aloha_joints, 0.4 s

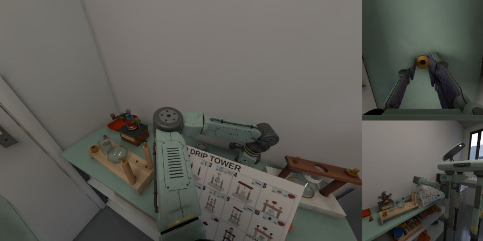R joints -45 104 96 112 -97 -88 27, 677 -49 802, 1 17 -99, 100 -7 0, 26. Torso joints 600. Base. Camera 235 39 1347, 73 36 -57, 44 -90 0
[-0.777, 1.821, 1.673, 1.963, -1.688, -1.538, 0.479, 0.21, 0.600, 0.000, 0.000, 0.000]

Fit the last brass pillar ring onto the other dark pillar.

[-0.782, 1.867, 1.633, 1.956, -1.745, -1.558, 0.493, 0.12, 0.600, 0.000, 0.000, 0.000]
